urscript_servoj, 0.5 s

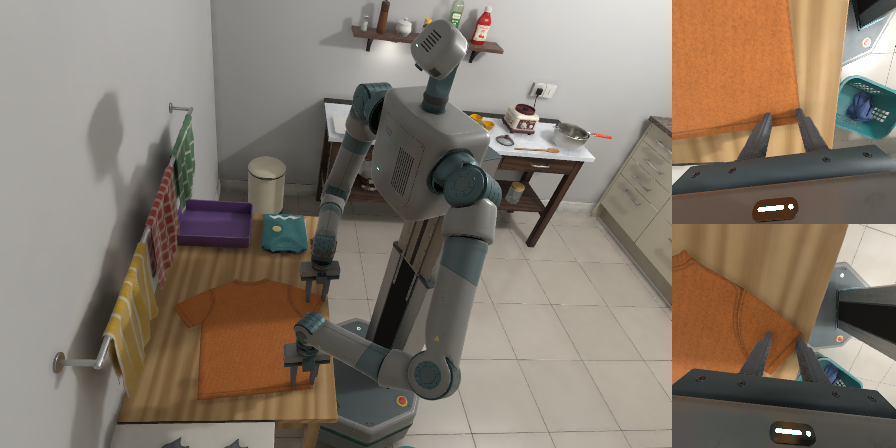R joints 1 16 -55 115 10 -102 -16, 282 -51 20, 0 0 -100, -96 27 0, 45. L joints 36 41 -77 103 45 -76 -43, 447 225 21, 0 0 -100, -96 27 0, 45. Torso joints 945. Base. Camera 811 823 1238, -41 -64 -65, -89 43 13
servoj([0.0160, 0.2797, -0.9552, 2.0042, 0.1748, -1.7804, -0.2852]) # right
rq_move(165) # right
servoj([0.6255, 0.7204, -1.3479, 1.7923, 0.7888, -1.3190, -0.7531]) # left
rq_move(165) # left
set_torso([0.945])
set_base([0.000, 0.000, 0.0000])

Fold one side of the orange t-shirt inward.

servoj([0.0147, 0.2810, -0.9555, 1.9931, 0.1740, -1.7677, -0.2868]) # right
servoj([0.6227, 0.7163, -1.3492, 1.7818, 0.7860, -1.3123, -0.7564]) # left
set_base([0.000, 0.000, 0.0001])
